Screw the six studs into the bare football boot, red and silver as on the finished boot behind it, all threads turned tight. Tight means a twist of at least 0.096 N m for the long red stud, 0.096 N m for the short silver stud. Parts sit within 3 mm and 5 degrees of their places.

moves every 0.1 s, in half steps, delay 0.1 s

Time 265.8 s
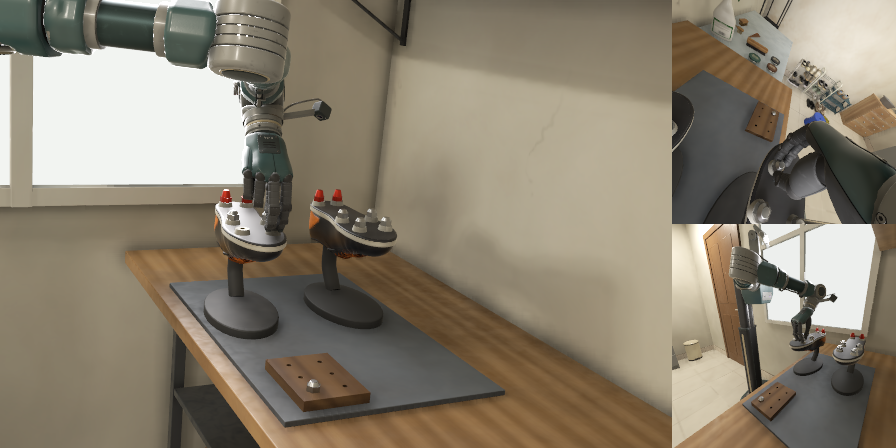C514 R485583570500600500518500402012t514533624i524559625m506559625r490542557l478542551e476511518

R498500500500614500500
R498500500500608500500
R498500498502592500500
R498500498502570500500e502460491
R498500498502548500500
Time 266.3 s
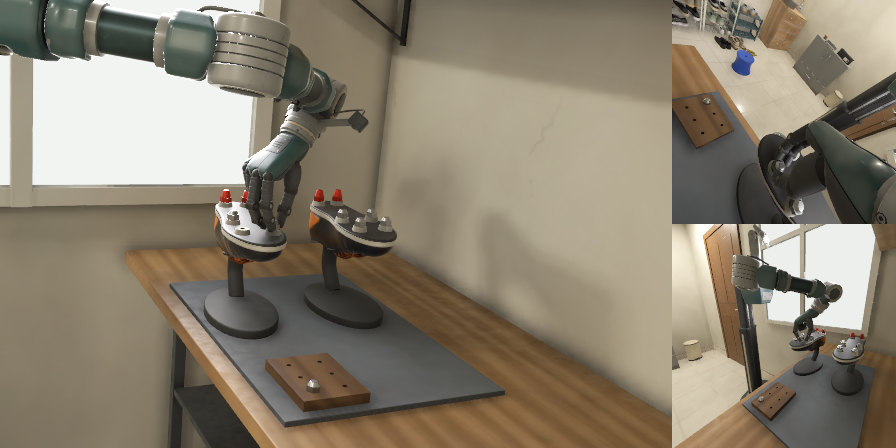C514 R485583570500600501432500427012t514532624i524559625m506558625r490542556l478542551e476516518

R498498498500528498500
R498500498500512500500
hold
hold
R498500498502504498500t504518495i498493498m500494497r500501500
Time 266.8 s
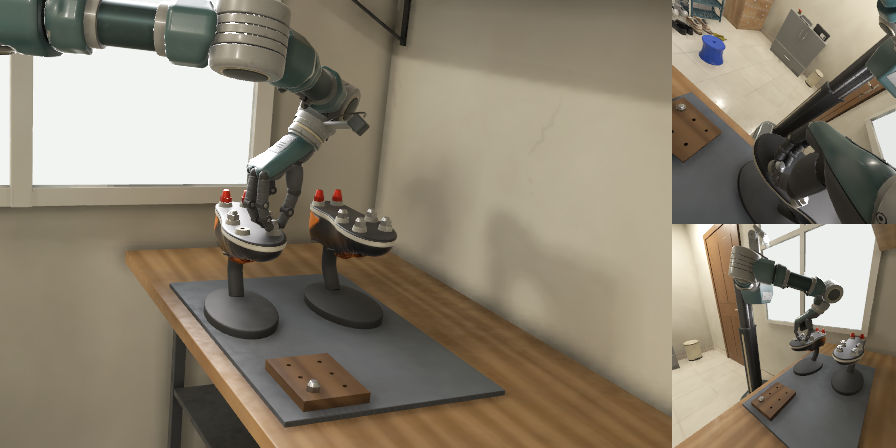C514 R485583571499600500420500440011t515532624i524559625m506558625r490542556l478542551e476511518

R498500498500512498500t505526490i497489496m500490495
R497500496500530500500t506529488i497487495m499488494
R497500496500546500500t506529488m499487494
R498500498500562500500
R498500498500570500500
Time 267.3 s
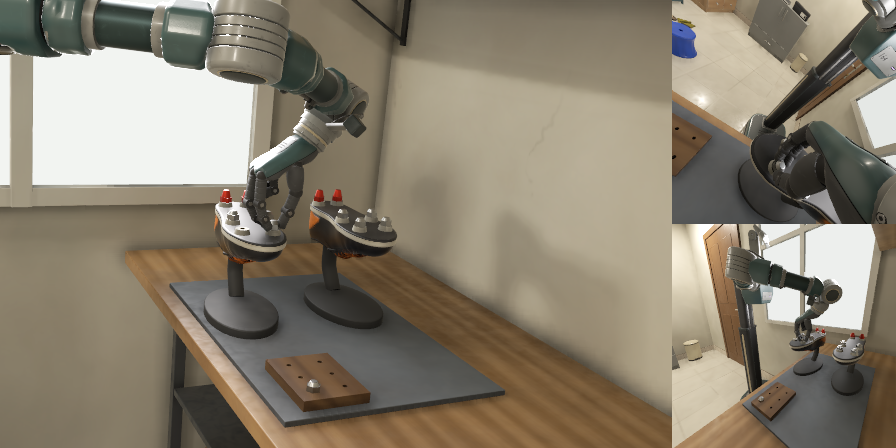C514 R485583571500600500408500462011t514533624i523559625m505558625r490543556l478542551e475511515

R498500498502576498500
R498500498502576498500
R498500498500572500500t510529488m499485492r500500499
R498500500500566500500e489494451
R496498501500558500500
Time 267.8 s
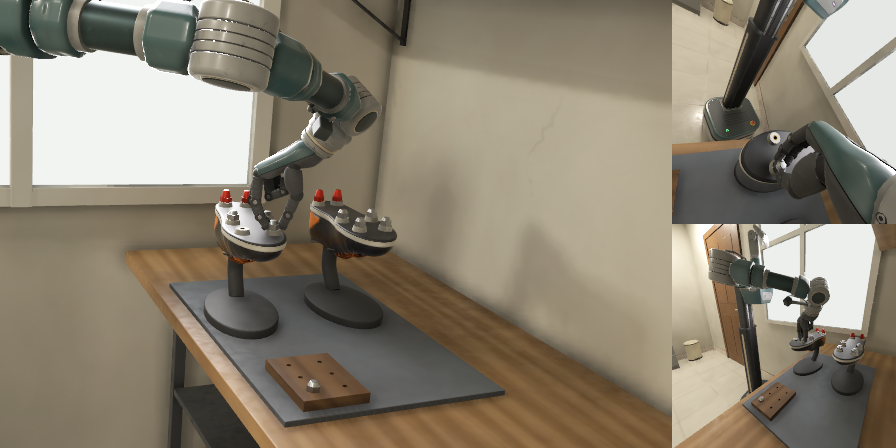C514 R485583570500600500403500525009t510534624i523558625m505559626r490543556l478542551e473513502

R496498501502552498500t513528488
R496498501502546498500
R498498500502540500500t515528488m501485492
R498498500500534500500
R498498500500528498500
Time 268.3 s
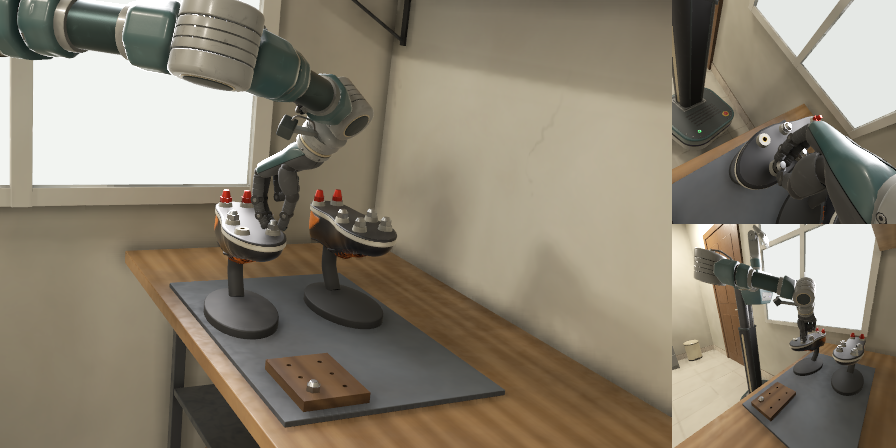C514 R485583570500600500422500562009t509535623i524558625m506560626r490543556l478542551e469512491

R498498498500524498500t517528488i497488495m499483491
R498498498500520500500
R498498500500512500500t520528488
hold
Rt520527488i497486495
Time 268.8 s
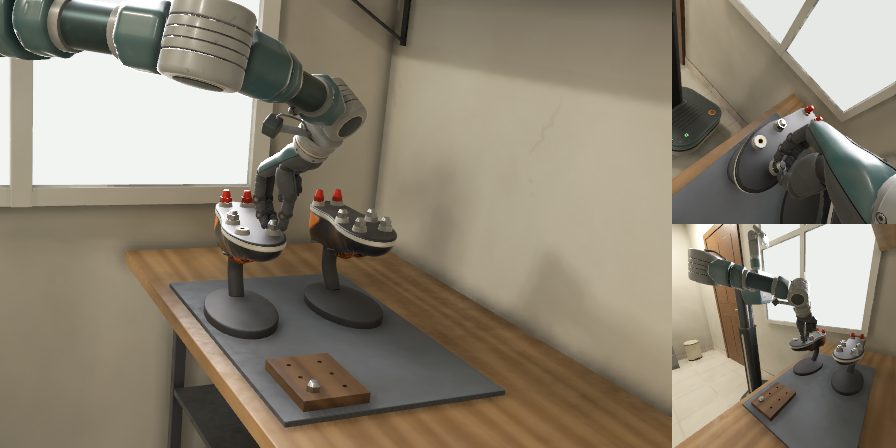C514 R485583570500600500432500574008t508536623i524558625m504558625r490543556l478542551e467512487

hold
Rt514521492i497489496m501489495
Rt505507499i498496499m501497499
Rt499499500i499501500m500501500
Rt500499500i499501500m500502500
Rt501498500i499502500m499503500
Rt501498500i499502499m499504500
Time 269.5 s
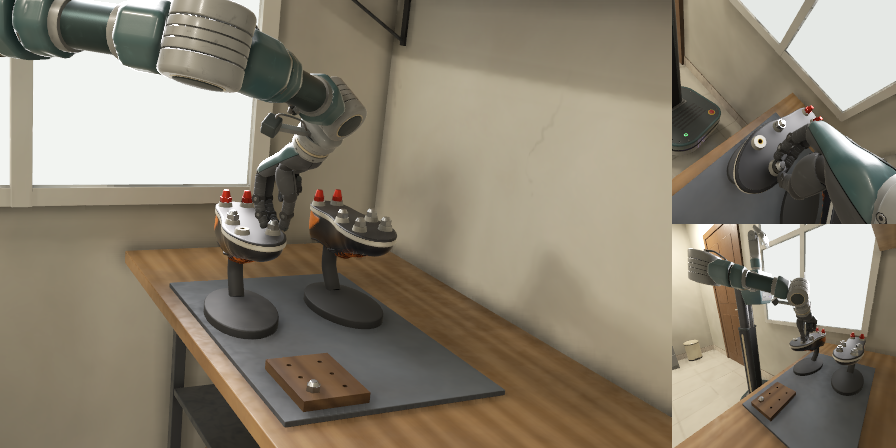C514 R485583570500600500433500574011t507534623i525560626m504559625r490543556l478542551e467512487

Rt503494500i500506499m500507500r500499501l500499501
Rt506493500i500508499m501506500r500499502l500499504
Rt507494500i499507500m502504500r500498506l500499503
Rt505498501i499502501m502502500r500499504l501499506
Rr500497504
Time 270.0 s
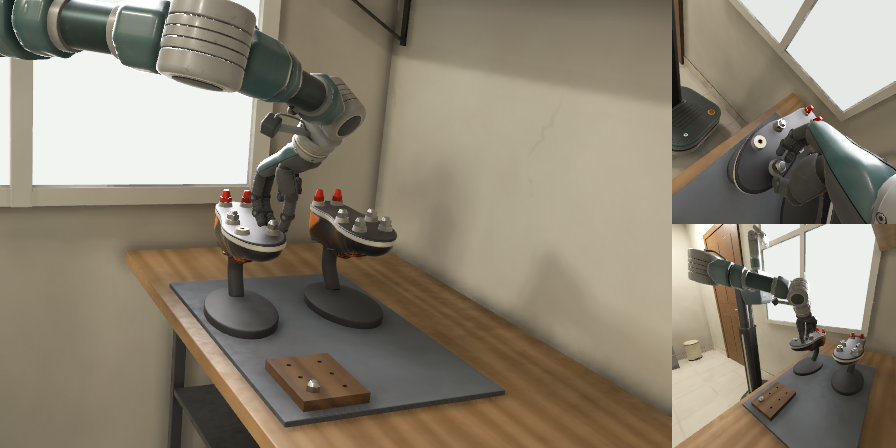C514 R485583570500600500433500574027t513526623i524568625m505567625r490541560l478540554e467512487

Rr500498503l501499504
Rr500499503l500500502
Rl500500501
hold
R496496499t500498500i500502500m500502500r500501501
R496486499r500501501
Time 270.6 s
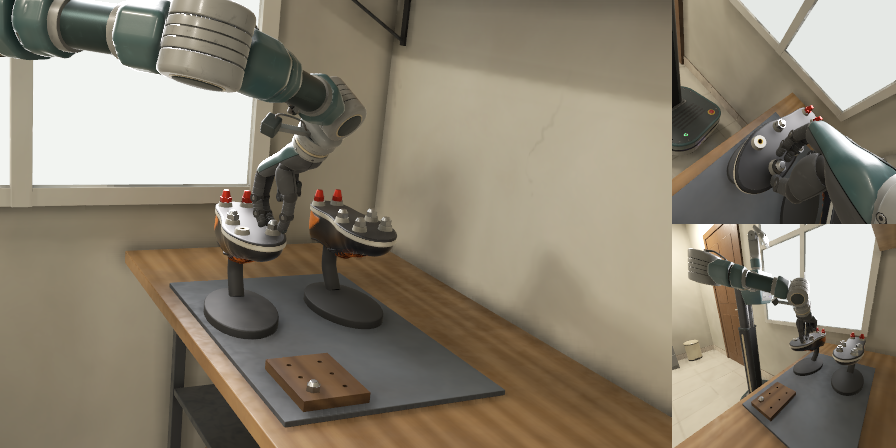C514 R485583570500600500433500574026t515526624i524567625m506567625r490539564l479539559e467512487

R499470496r500501501
R505450485500492500500
R514438465500480500500r500500501
R527460430500458500500
R540492401500438500500
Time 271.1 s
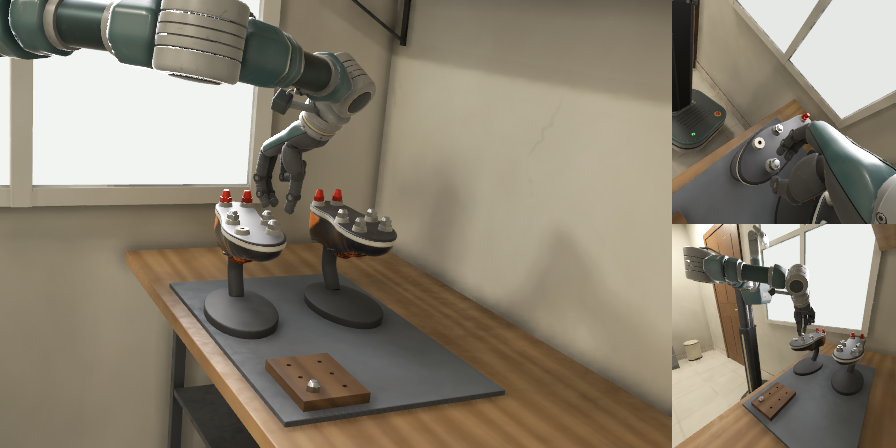C514 R488573565501600500426500567030t514524624i524569625m506569625r490540566l479539559e466510485

R544528388498428500500
R543550394498424500500e510504520
R538572403498424500500e514508530
R534584412498426498500
R532594414498428498500
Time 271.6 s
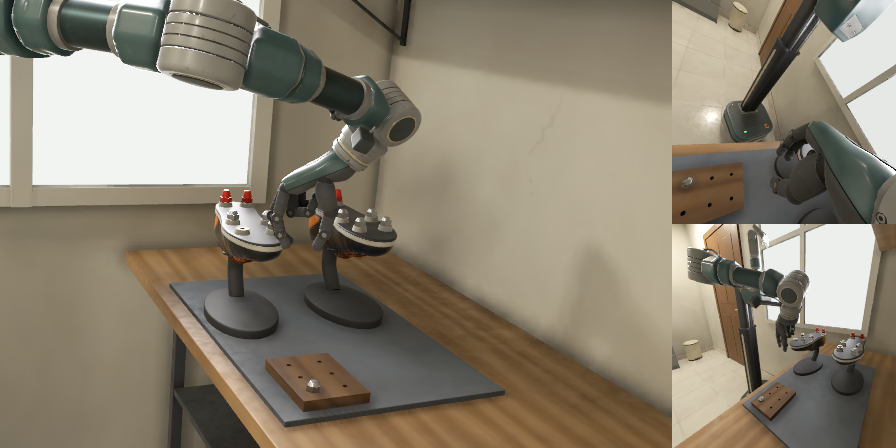C514 R499584538500600501400500509030t514524624i524569625m506569625r490540566l479539559e467511487

R531594417498428498500
R531594419498428498500
R530588421498430498500
R522576435500442500500
R513560453500458500500
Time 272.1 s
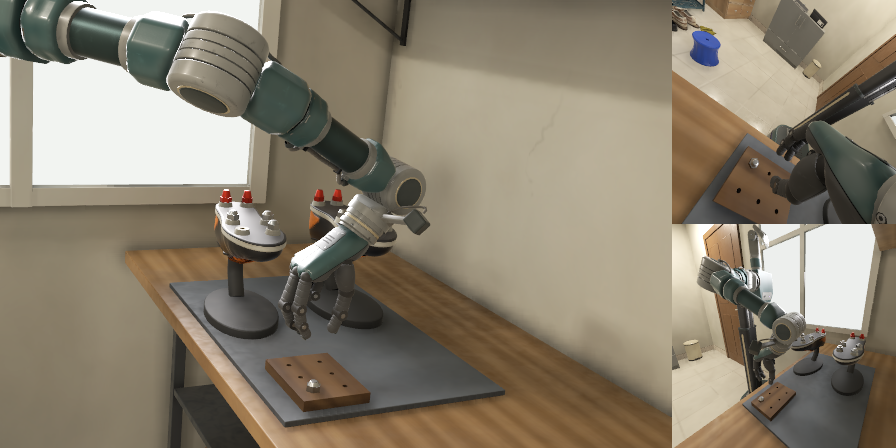C514 R508607517500600501414500449030t514524624i524569625m506569625r490540566l479539559e470518494

R501542475500476498500
R492526491
hold
R494502501
hold
